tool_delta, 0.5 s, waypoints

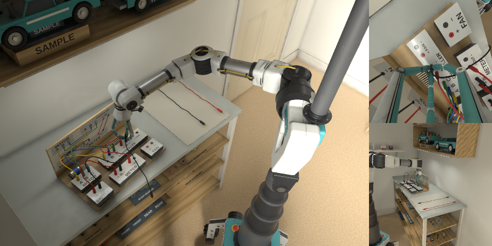R -222 1234 1040, 0 100 0, -26 0 -97, 6, tips 0 -6 199, 10 6 199, -8 6 198. Base. Camera 2107, 3 73 68, 100 -4 0

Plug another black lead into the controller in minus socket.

R502498514500500500514t501516493i470485485m524489489 B500500500
